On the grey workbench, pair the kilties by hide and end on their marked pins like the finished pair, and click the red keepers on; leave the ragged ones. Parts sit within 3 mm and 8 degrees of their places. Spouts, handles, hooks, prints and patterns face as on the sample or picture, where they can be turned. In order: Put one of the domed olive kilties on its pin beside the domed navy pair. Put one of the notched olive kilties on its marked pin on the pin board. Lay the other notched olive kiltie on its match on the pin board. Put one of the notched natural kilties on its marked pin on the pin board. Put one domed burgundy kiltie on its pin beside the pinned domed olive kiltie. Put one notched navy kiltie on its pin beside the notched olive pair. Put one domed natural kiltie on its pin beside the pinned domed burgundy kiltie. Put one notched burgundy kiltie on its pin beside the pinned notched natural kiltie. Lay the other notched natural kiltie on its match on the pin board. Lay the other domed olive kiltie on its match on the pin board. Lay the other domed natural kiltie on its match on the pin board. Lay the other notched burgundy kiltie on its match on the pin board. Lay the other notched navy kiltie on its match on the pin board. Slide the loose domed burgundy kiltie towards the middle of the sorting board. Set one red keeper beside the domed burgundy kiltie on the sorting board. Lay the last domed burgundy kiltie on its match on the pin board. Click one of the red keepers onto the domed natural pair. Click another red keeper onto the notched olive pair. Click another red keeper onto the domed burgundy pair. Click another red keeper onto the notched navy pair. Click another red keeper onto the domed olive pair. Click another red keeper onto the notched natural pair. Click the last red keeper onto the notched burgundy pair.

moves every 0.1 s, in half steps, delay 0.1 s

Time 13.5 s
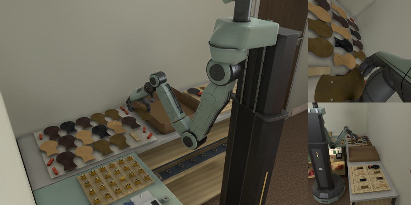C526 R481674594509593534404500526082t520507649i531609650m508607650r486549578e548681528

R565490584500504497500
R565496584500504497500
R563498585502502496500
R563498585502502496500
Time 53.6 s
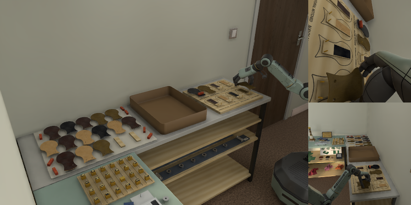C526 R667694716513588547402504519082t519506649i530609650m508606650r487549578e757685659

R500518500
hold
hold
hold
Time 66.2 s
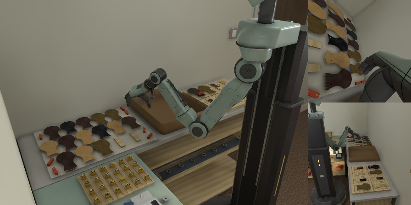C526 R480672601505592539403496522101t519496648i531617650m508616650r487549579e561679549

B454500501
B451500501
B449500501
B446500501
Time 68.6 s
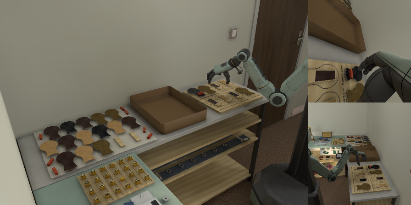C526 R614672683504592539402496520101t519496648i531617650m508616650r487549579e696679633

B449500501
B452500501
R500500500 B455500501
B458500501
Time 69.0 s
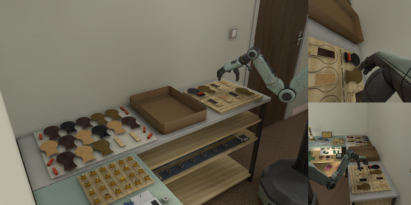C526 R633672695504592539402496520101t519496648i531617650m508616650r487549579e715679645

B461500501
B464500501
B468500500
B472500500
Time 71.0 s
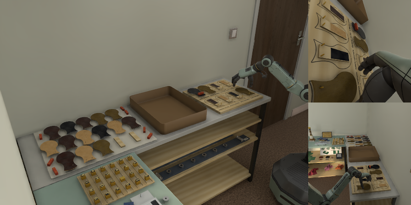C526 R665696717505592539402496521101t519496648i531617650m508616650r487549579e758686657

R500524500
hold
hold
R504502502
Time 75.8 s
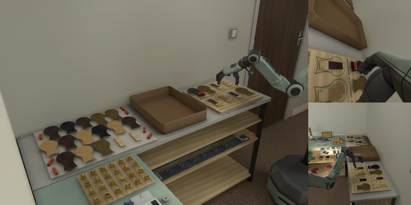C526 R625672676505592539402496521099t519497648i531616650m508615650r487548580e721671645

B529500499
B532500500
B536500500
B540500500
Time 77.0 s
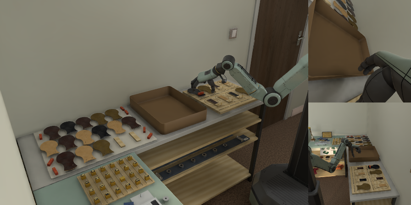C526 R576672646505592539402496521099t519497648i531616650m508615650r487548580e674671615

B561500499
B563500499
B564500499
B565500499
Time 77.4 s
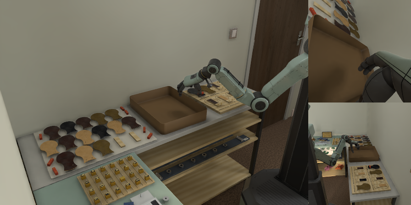C526 R553672631505592539402496522099t519497648i531616650m508615650r487548580e651671600

B566500499
B565500499
B565500500
B566500500
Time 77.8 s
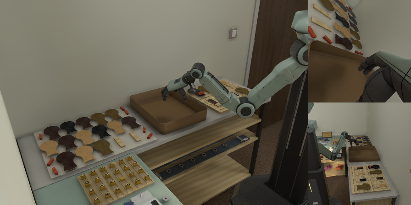C526 R528672616505592539403496522099t519497648i531616650m508615650r487548580e626671585

B566500499
B565500499
B564500499
B563500499
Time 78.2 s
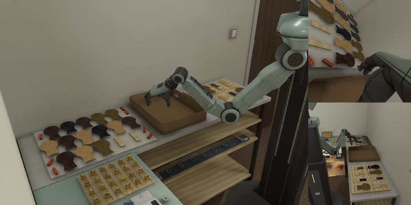C526 R506672602505592539403496522099t519497648i531616650m508615650r487548580e601671569

B562500499
B560500499
B558500499
B556500500
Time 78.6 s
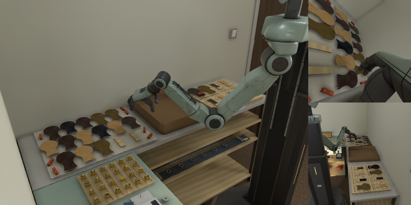C526 R480672586505592539403496522099t519497648i531616650m508615650r487548580e578671554

B554500500
B551500499
B548500499
B546500500
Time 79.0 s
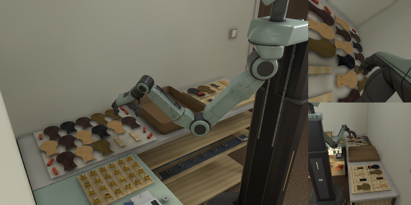C526 R460672574505592539403496523099t519497648i531616650m508615650r487548580e557671542

B543500500
B540500499
B536500499
B533500500
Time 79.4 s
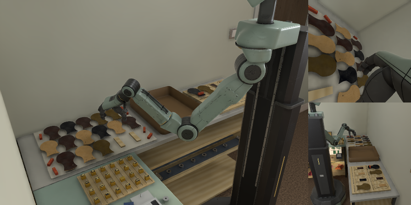C526 R444672564506592539403496523099t519497648i531616650m508615650r487548580e541671531

B529500500
B526500500
B522500500
B518500500
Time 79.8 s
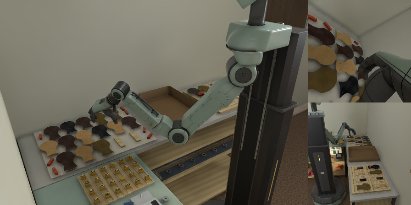C526 R433672558506592539403496523099t519497648i531616650m508615650r487548580e529671524

B514500500
B510500500
B506500500
hold
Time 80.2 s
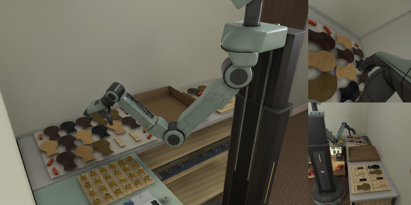C526 R429672555506592539403496523099t519497648i531616650m508615650r487548580e524671521

hold
R500502500
R496524493
R493550485
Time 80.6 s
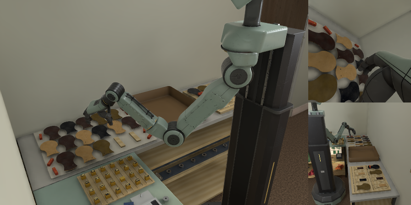C526 R428673555505592539403496523099t519497648i531616650m508615650r487548580e523671521

R494576487500498500500
R496594493
R499598496
R500592497
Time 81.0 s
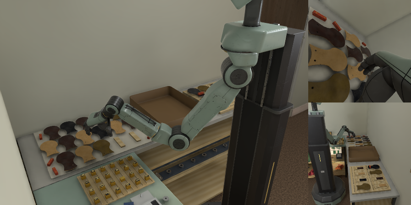C526 R427691552506592539403497522099t519497648i531616650m508615650r487548580e529676519

R500572500
R500548500
R501524502
hold
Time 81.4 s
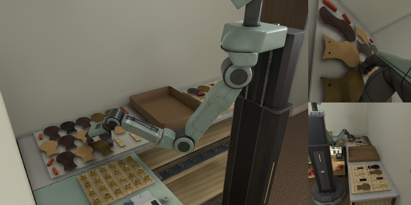C526 R427705552505592539403497522099t519497648i531616650m508615650r487548580e535679518

R500500500500498500500
hold
hold
Rt500503500m500498500
R500500500498500501500t500506500i500496500m500495500
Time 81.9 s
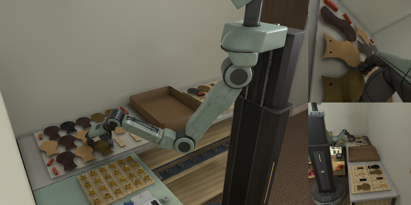C526 R427705552505592539402496521099t519497648i531616650m508615650r487548580e536679518

Rt500506500m500495500
Rm500496500
Rt501501500i500501500
Rt501504501i500499500r500500499
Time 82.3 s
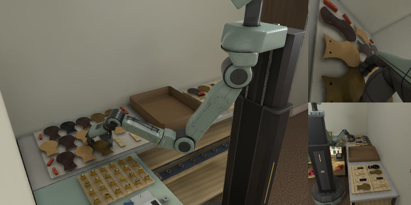C526 R427705552504592538402496521090t519502648i530612650m508609650r487548580e536679518

Rt501508501i500497500m500497500r500500496
Rt501509501
Ri500497500r500500496
Rt501507500i500495501m500498500r500500497
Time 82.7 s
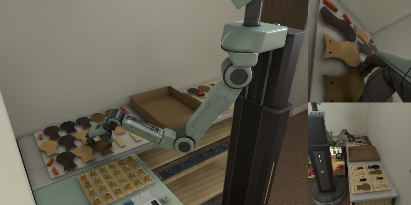C526 R427705552505592538402496521085t519505649i531612650m508607650r487548576e536679518

Rt501506500r500500497
R500498500t501504500i500496500r500501497
R500494500t501502500i500497500r500501497
R500488500t500501500r500501498
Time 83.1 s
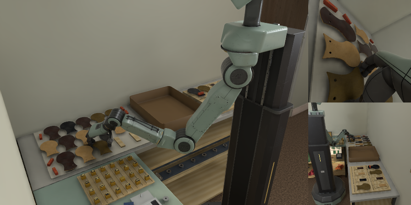C526 R427705552505592538402496521079t519509649i531610650m508606650r487549573e536679518

R500476500r500501500
R500458500t500500499i500499500r500500502
R501442502502500499500r500499503
R508426509502500496500r500499504
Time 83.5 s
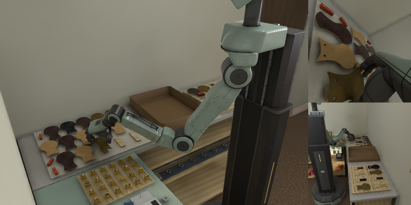C526 R427699552504592538402496521080t519508649i531609650m508605650r487550572e534678518

R516418518503500495500t500500501i500499500
R530422532503500495500r500500502
R544434544503498495500r500500502
R550448555503498495500
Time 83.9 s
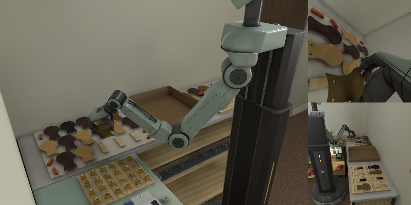C526 R432681557507591540402498520083t519506649i531610650m508605650r487549576e529675520

R556462562503500495500t500502500
R562474565503500495500r500500501
R563484567503500495500i500499500
R562490565503500495500
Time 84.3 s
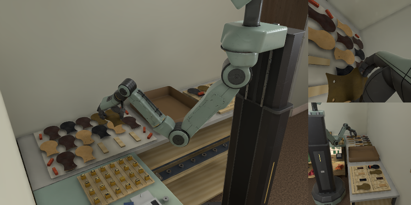C526 R443673570509590543402501519082t519506649i531610650m508605650r487549577e531676527

R559496562503498495500
R549500550503498495500
R534500537
R517498520
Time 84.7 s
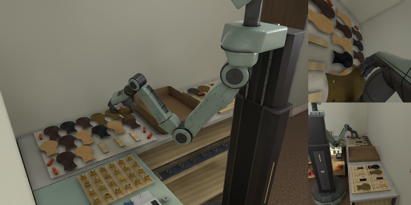C526 R456672583511589545402503518082t519506649i531610650m508605650r487549578e537678533

hold
hold
hold
hold
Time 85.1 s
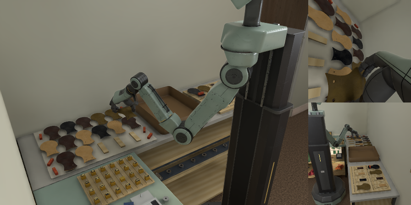C526 R458672586512589545402504518082t519506649i531610650m508605650r487549578e537678534

B498500500
B495500500
B491500500
R503500500 B486500500
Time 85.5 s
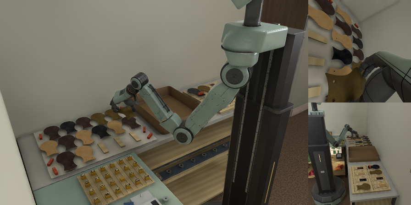C526 R459672586512588545402504518082t519506649i531610650m508605650r487549578e538678534

B482500500
B479500501
B475500501
B471500501
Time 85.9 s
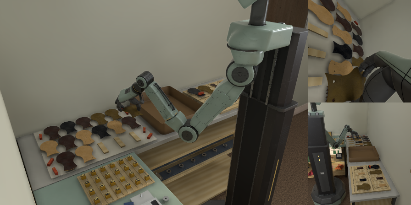C526 R466672591512588545402504518082t519506649i531610650m508605650r487549578e545678538

B468500501
B465500501
B461500501
B458500501
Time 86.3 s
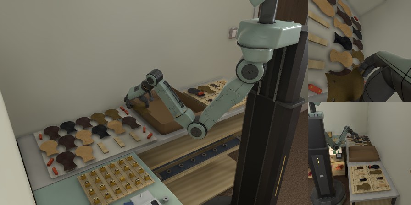C526 R479672598512588545402504518082t519506649i531610650m508605650r487549578e557678545

B455500502
B452500502
B449500502
B447500501
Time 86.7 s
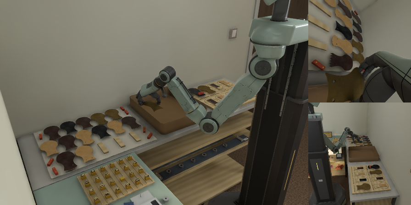C526 R494672607512588545402504517082t519506649i531610650m508605650r487549578e574678556

B445500501
B442500502
B440500502
B439500502
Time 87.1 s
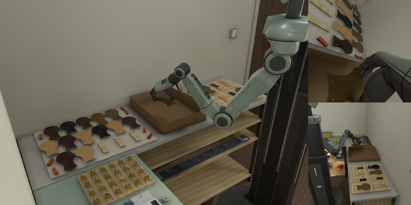C526 R517672622511588545402504517082t519506649i531610650m508605650r487549578e594678569

B438500502
B437500502
B436500502
B435500502
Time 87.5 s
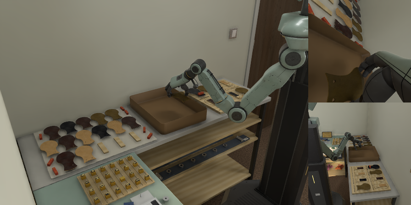C526 R540672636511588545401504516082t519506649i531610650m508605650r487549578e618678583

B434500502
B434500502
B434500502
B434500502
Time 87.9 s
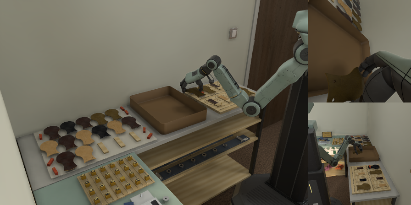C526 R562672649511589545401504516082t519506649i531610650m508605650r487549578e642678599

B434500502
B435500502
B437500502
B438500501
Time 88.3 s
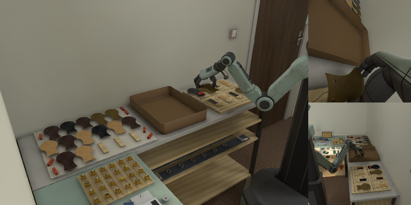C526 R589672667511589545401504515082t519506649i531610650m508605650r487549578e667678615

B439500501
B440500502
B442500502
B444500502
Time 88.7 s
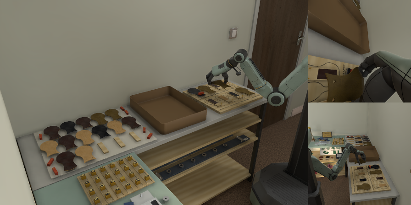C526 R612672681510589545401504515082t519506649i531610650m508605650r487549578e690678630

B446500502
B449500501
B451500501
B454500501
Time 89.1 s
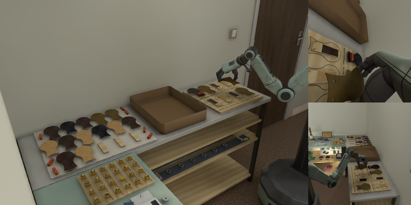C526 R631672694510589545401504515082t519506649i531610650m508605650r487549578e710678643

B457500501
B460500501
B463500501
B467500501
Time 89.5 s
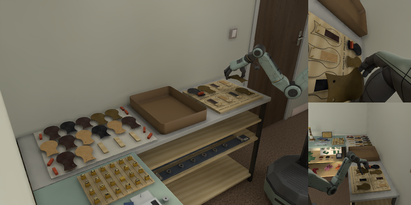C526 R647672704510589545401504514082t519506649i531610650m508605650r487549578e726678654

B471500501
B474500501
B477500501
B481500501
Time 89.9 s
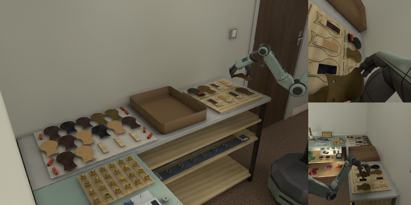C526 R657672711510589545401504514082t519506649i531610650m508605650r487549578e737678661

B485500500
B489500500
B493500500
hold
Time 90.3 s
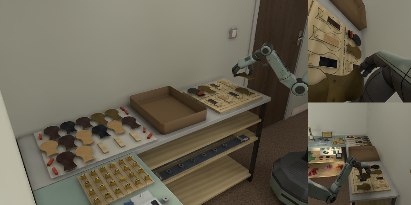C526 R662672714510589545401504514082t519506649i531610650m508605650r487549578e743678665

hold
hold
hold
hold
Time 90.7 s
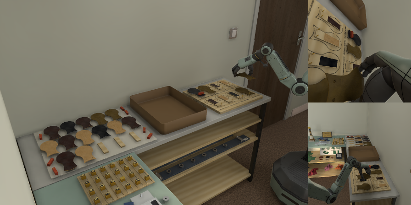C526 R662672714510588546401504514082t519506649i531610650m508605650r487549578e744678665

R514514507500502500500
R526532512501504502500
R526558512501506504500
R518576508501506504500
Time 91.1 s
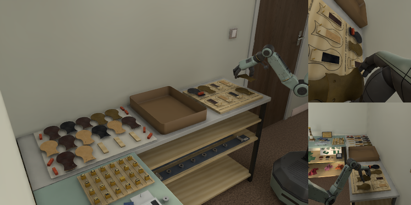C526 R665677716510588546401503516082t519506649i531610650m508605650r487549578e747680665

R508580503503506503500
R503576500501506502500
R502560499
R500538500
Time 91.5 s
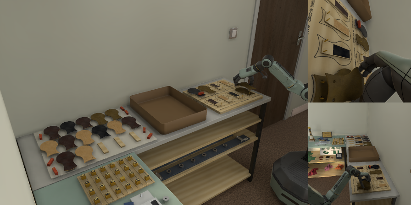C526 R667693717510588546402501520082t519506649i531610650m508605650r487549578e758686660

R500518500
hold
hold
hold
R500502500
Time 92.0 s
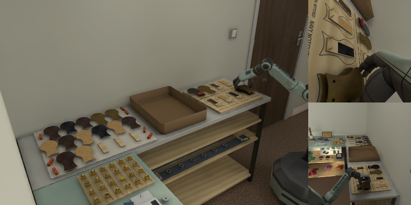C526 R667698717510588546402501520082t519506649i531610650m508605650r487549578e761687659

R499504498
R500508497500498500500
R502510499
R501510502
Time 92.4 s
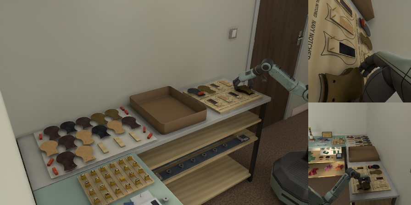C526 R667699716510588546402501519082t519506649i531610650m508605650r487549578e761687659

R500510500
hold
hold
hold
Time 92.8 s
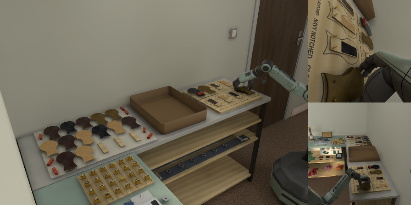C526 R667701716510588546402501519082t519506649i531610650m508605650r487549578e762687659

R500502503495502504500t500501500i500499500
R497504505491502508500t500499500i500499500
R498506507489502509500i500501500m500501500
R500506506491502508500
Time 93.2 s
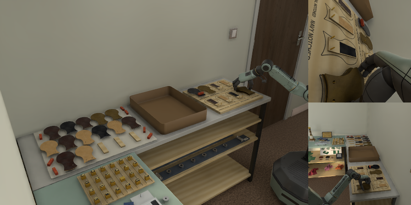C526 R667702717507591542402498520084t519505649i531610650m508605650r487549578e763687659

R500500503t500499500i500501500m500502500
R498494501498500501500i500501500m500502500
R498482501t500496500i500505500m500506500
R500468500t500498500i500502500m500504500
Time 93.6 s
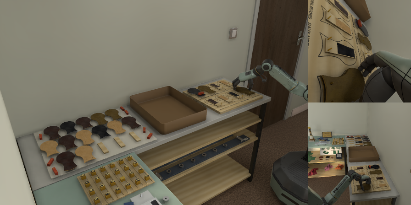C526 R666701717504592539402496521089t519502649i531613650m508608650r487549578e763687660

R497448497t500496500i499504500m500506500r500500501
R492430494t500497500i499501500m500504500
R481422482500498500500r500500501
R467422468t500499500i500498500
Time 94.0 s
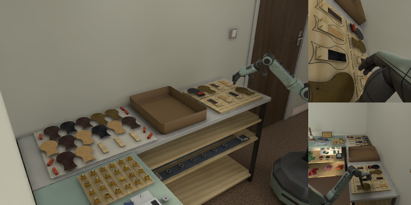C526 R665688716504592539402495521099t519498649i531617650m508614650r487549579e758685662

R451434455
R442450445
R436466439
R432476437500498500500r500500501
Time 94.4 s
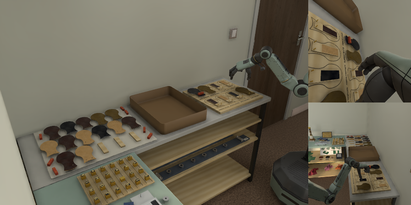C526 R654675705504592539402496520099t519497649i531615650m508615650r487549579e745679662

R431486435
R430492434500498500500
R430496434
R428498432
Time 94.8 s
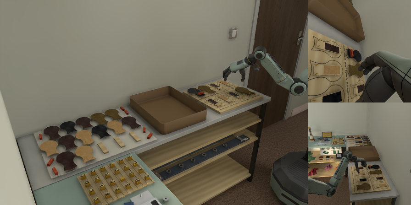C526 R638672691504592539402496519099t519497649i531615650m508615650r487549580e734673657

R431498435498498501500
R436498439
R448500449
R463500463
